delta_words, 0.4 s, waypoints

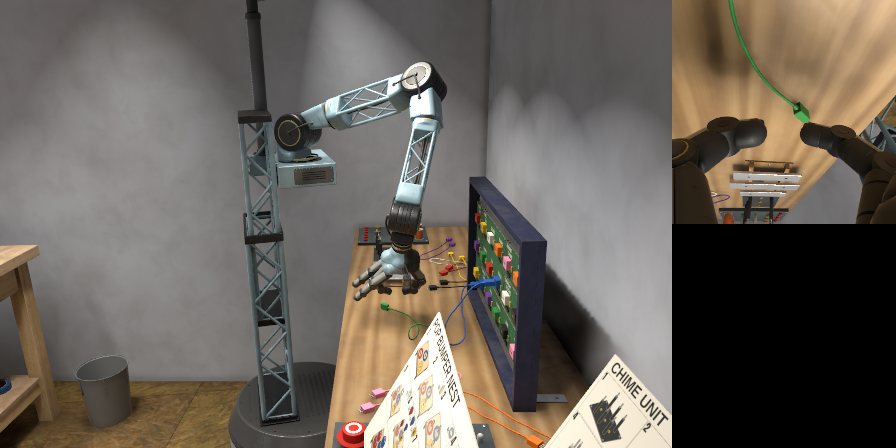R 157 675 1540, -6 94 33, -100 -5 -5, 30, tips 0 -28 158, 30 125 157, 0 25 160, -30 125 157. Base. Camera 753, -1 28 96, 100 5 0

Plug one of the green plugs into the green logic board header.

R left 13 down 19 away 25 tipaway 7 ccw 26 tipleft 2 open 1t500500500i500500500m500500500r500500500 B500500500
